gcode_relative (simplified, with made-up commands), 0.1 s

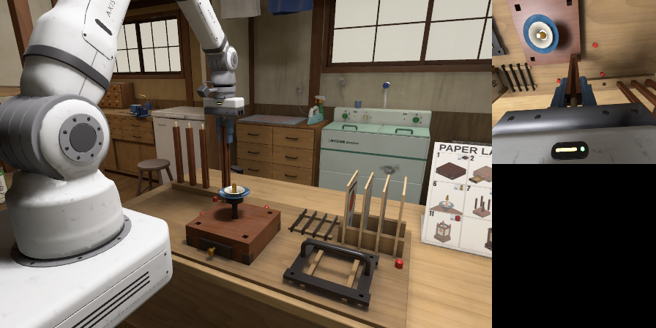R 562 48 286, 0 1 -100, -2 100 1, 20. Base. Camera -166 -444 482, 83 48 -30, 50 -87 -2

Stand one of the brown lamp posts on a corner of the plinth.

G91 G1 X0.0 Y0.1 Z-2.7 A0.0 B0.0 C0.0 S0.0
